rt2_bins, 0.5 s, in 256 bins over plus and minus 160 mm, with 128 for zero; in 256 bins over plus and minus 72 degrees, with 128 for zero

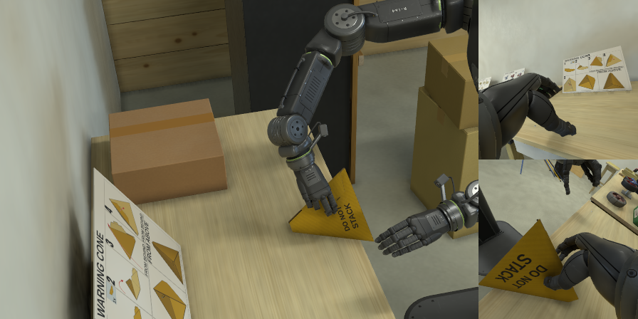R 489 -19 72, -23 -25 -94, -20 96 -20, 44, tips 13 10 104, 20 70 105, 5 62 105, -8 34 55, -18 33 50. L 409 192 124, 74 -19 -65, -63 -55 -55, 70, tips 12 2 104, 18 -80 105, 3 -81 105, -11 -81 102, -23 -81 89. Base. Camera 812 1213 1144, -9 -80 -59, -98 16 -8

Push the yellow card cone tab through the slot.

0 127 128 129 128 128 128 173 128 129 127 128 126 128 128 125 128 128 128 125 128 128 126 128 128 128 128 128 128 34 128 128 128 128 128 128 128 128 128 128 128 128 128 128 128 128 128 128
